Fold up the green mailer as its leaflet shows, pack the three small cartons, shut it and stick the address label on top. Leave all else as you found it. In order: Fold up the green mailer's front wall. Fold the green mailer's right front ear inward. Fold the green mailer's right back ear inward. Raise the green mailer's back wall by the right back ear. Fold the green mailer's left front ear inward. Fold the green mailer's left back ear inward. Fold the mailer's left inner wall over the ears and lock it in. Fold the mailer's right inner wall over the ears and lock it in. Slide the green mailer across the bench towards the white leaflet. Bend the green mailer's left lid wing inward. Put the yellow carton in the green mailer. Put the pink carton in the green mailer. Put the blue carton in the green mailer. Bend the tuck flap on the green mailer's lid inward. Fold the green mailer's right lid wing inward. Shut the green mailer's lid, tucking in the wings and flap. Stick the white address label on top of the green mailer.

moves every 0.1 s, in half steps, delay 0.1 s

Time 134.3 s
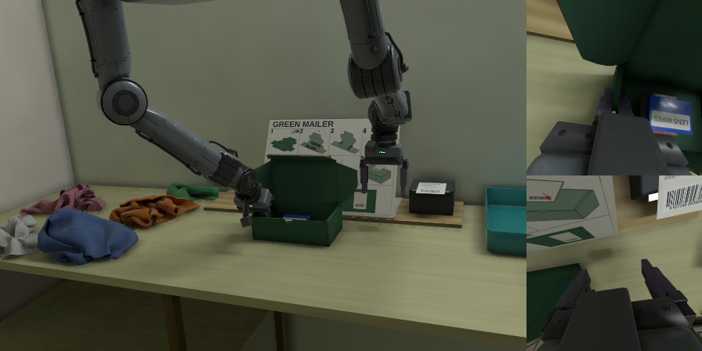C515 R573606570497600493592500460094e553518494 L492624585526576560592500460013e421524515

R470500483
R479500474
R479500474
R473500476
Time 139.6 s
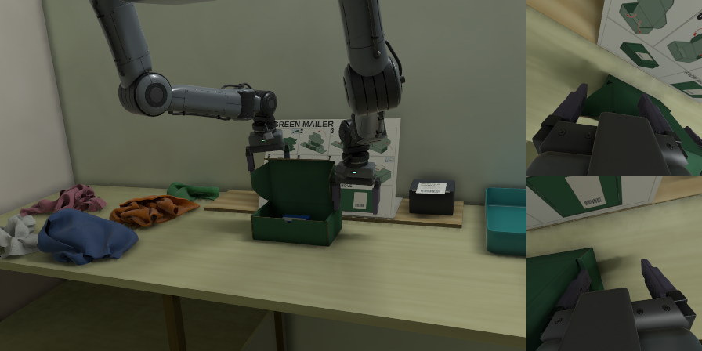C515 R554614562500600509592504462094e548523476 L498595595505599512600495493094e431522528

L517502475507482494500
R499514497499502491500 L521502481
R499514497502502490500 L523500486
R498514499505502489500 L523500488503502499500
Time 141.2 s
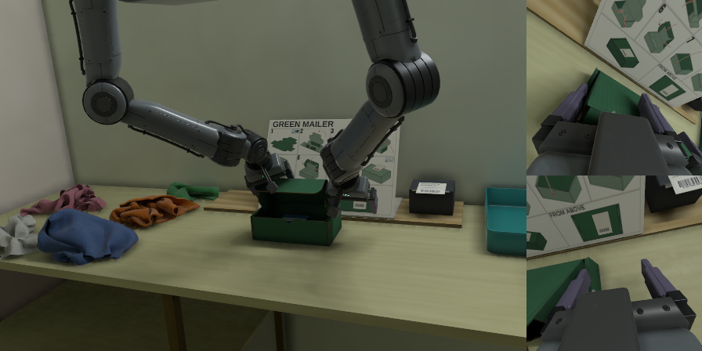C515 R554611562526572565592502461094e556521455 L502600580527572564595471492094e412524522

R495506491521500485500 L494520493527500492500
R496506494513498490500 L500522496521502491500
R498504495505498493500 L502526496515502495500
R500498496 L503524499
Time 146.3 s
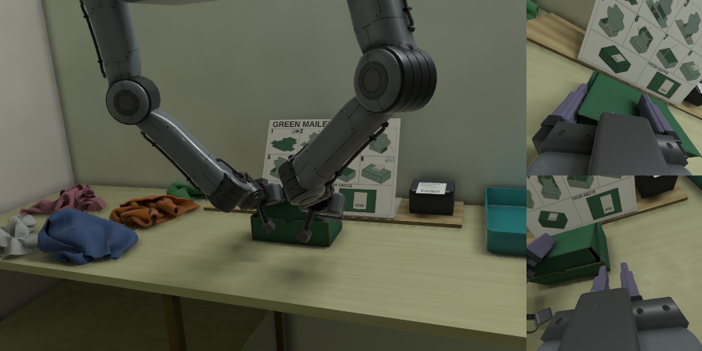C515 R537605530531559575590507457025e549516432 L502607575535542584593477473094e426524516

R562470476523512518500 L492488494490516535500
R554480501524512521500 L490488492490518535500
R547488518525512523500 L490490487489516530500
R543492522521510526500 L491494481487514525500
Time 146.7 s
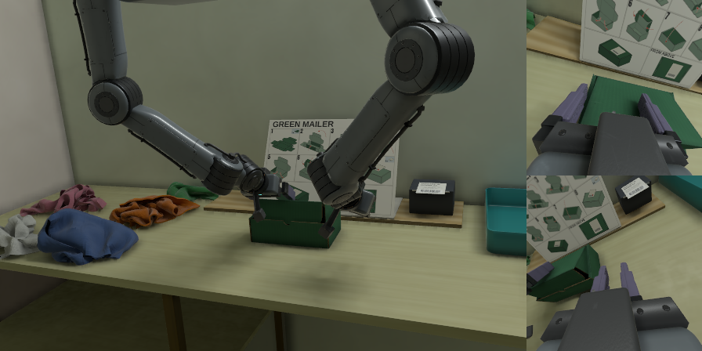C515 R551598524530550581584527452025e557510425 L500603574532556576593497463094e415524522

R543492522521510526500 L493506482492508514500
R544492525522510525500 L496520490498502506500
R541492526522510525500 L497526492
R542492524521510526500 L498526495
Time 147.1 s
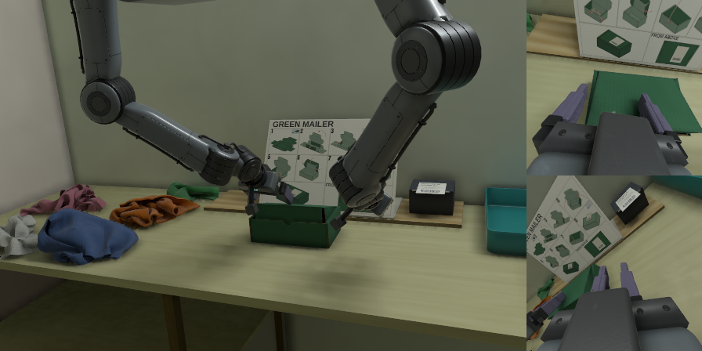C515 R560596530528541587572551453025e560510426 L499604570530564571590505457094e412524523

R543492522521510526500 L499526497
R543492522522510525500 L499522497
R542492524522510525500e500510520 L500516500
R541492526521510526500 L499510502
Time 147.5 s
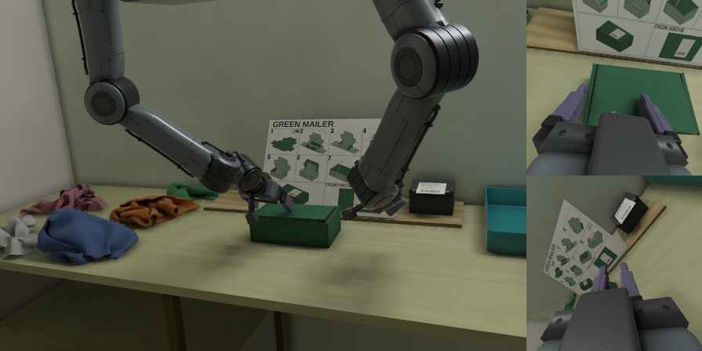C515 R570594535528531591556571458025e560511429 L499609570530564571590505458094e415524521

R544492525523510527500 L499494502
R543492522523510527500 L499478502499500502500
R543492522522510525500 L501470509492498503500e478496521
R544490525522510525500 L504468517482498507500e475494529
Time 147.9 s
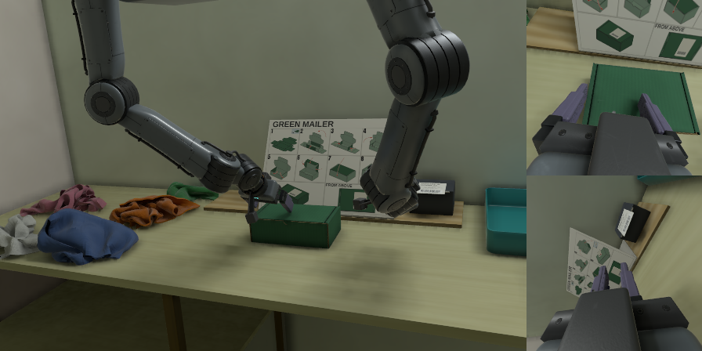C515 R579593540530521593537588469025e558514434 L499608570529565570590505458094e414524522

R544490525521510526500 L506460526472498510500e472492530
R545490523521510526500 L505452528466496509500e475492529
R546492526522510525500 L507446531465496511500
R549492534520510524500 L507446531464496513500
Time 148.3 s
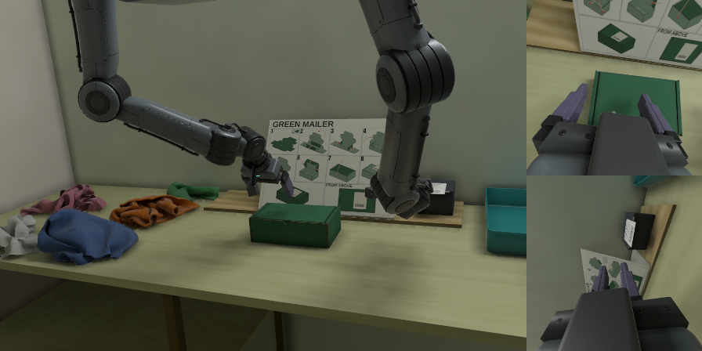C515 R588591545533512594519596481025e556517440 L499600573524577559591503458094e408522528

R550490551517508520500 L507444529464496513500
R552490567513508516500 L505446528465496511500
R540494569507504509500 L503454525470498509500
R526496557 L502466516477498508500
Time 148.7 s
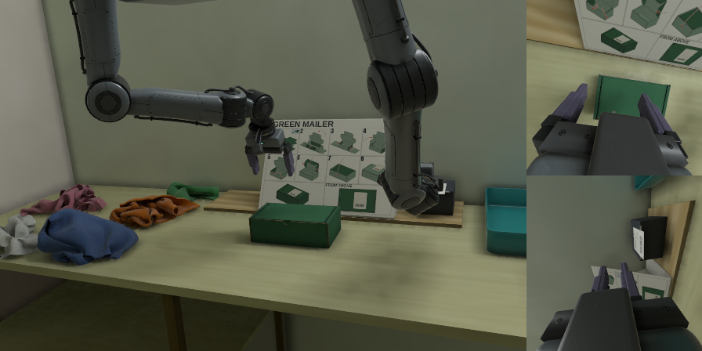C515 R599589555538504592501600495025e555520452 L501588580515592537592501461094e412523527

R514498530 L500484506487498505500
hold
R499502497
hold
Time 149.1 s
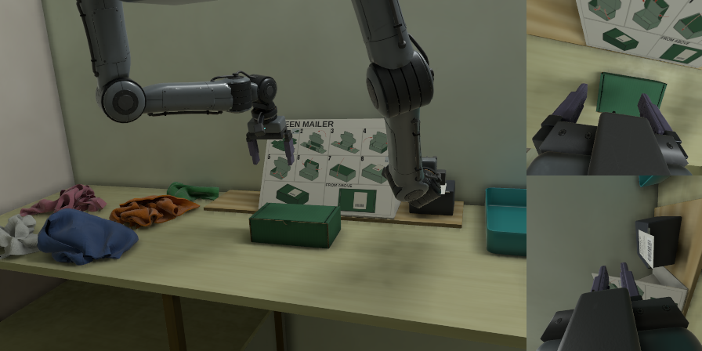C515 R604588565539503592499600497025e556521459 L501582583510597523592500462094e418524525

R502500501
R500510500e504508502 L500508500e499510502
R500524500e504524502 L500524500e499524502
R500538500e501538503 L500540500e500536500
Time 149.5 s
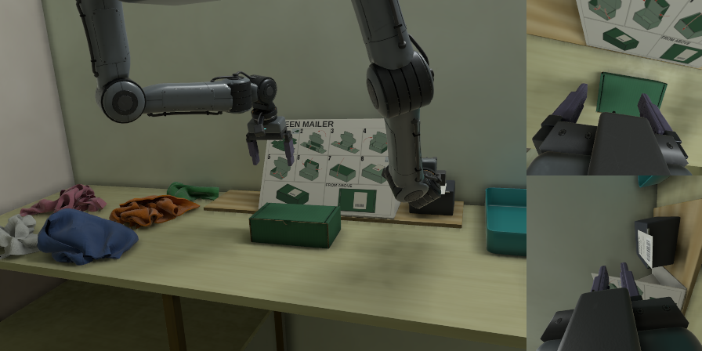C515 R604589565539503592499600497025e556522460 L501583583510597524592500462094e418524525

R500548500e496542509 L500550500e501542498
R498550499e495544511 L500550500e501542498
R498544499e498540506 L500542500e501540498
R499538502e500538500 L500536500e500540500
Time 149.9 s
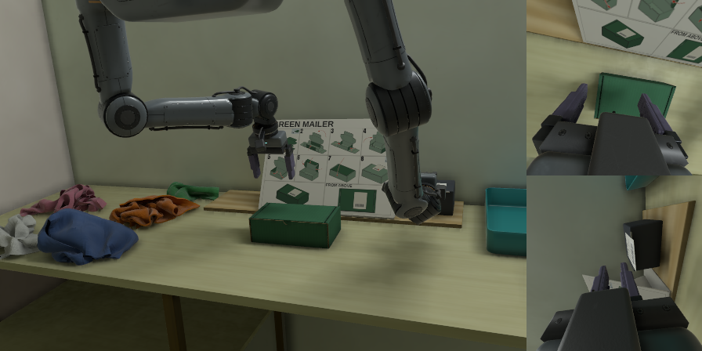C515 R604599564539503592499600497025e556531461 L501593583510597524592500462094e418533525

R502538501e500540500 L501538498e500540500
R500534500e503538493 L500534500e499540502
R500520500e504530484 L500520500e498534504
Re503514488
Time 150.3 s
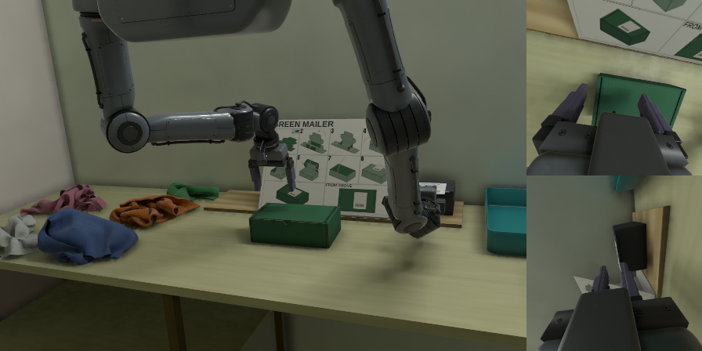C515 R604607565539503592499600497025e556539461 L501601583510597524592500462094e418542525

hold
hold
hold
hold
